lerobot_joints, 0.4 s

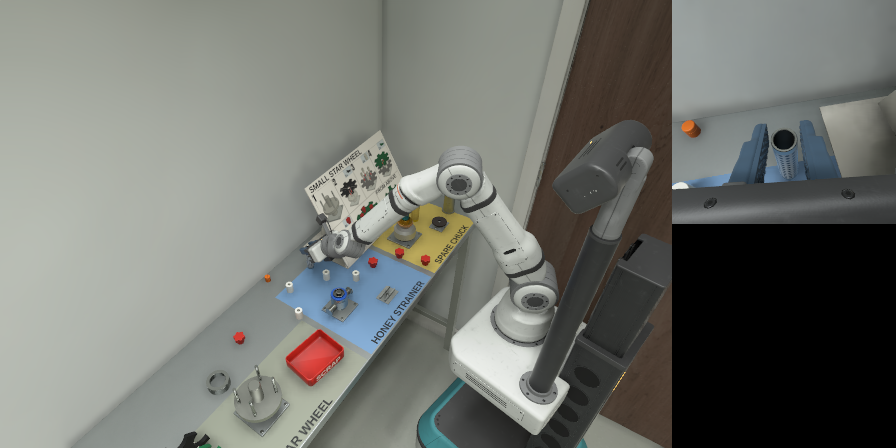R joints -34 29 112 64 -27 136, 649 291 936, 83 7 -56, 8 -100 0, 27. Torso joints 420. Base. Camera -219 884 1912, 59 -49 -65, -67 -74 -6
{"j1.pos": -34.3, "j2.pos": 28.7, "j3.pos": 111.8, "j4.pos": 64.1, "j5.pos": -27.1, "j6.pos": 136.0, "grip.pos": 25, "t1.pos": 419.9, "forward.pos": 0.0, "left.pos": 0.0, "turn_left.pos": 0.0}

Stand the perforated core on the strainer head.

{"j1.pos": -34.3, "j2.pos": 28.0, "j3.pos": 111.7, "j4.pos": 65.6, "j5.pos": -26.7, "j6.pos": 134.4, "grip.pos": 14, "t1.pos": 420.0, "forward.pos": 0.0, "left.pos": 0.0, "turn_left.pos": 0.0}
